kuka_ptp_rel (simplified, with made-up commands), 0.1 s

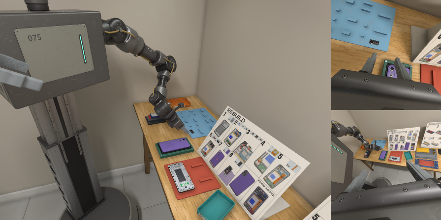R joints 81 60 -34 140 -65 30 -69, 369 -168 590, 10 81 -57, 99 -14 -3, 110. L joints 12 60 -78 113 45 -84 -88, 344 487 81, 35 55 -76, 85 -53 0, 51. Torso joints 916. Base. Camera 805 -266 719, -54 67 -51, 77 64 2

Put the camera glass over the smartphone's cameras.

R: PTP_REL {A1 0.04, A2 -0.03, A3 -0.04, A4 -0.17, A5 -0.07, A6 0.06, A7 -0.12}
L: PTP_REL {A1 -8.05, A2 -1.49, A3 13.25, A4 -0.24, A5 -6.99, A6 1.73, A7 -0.88}
